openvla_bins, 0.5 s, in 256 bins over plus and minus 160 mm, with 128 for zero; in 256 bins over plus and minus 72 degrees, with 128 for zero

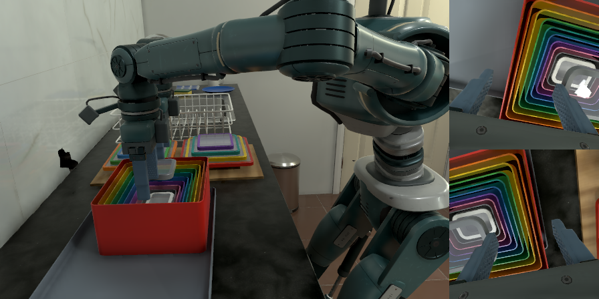R -141 -4 840, 4 94 35, 0 -35 94, 70. L -137 59 664, 3 94 33, -1 -33 94, 78. Base. Camera 415, -3 -94 -33

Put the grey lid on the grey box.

128 136 129 128 128 128 164 127 136 129 128 128 128 182 128 128 128
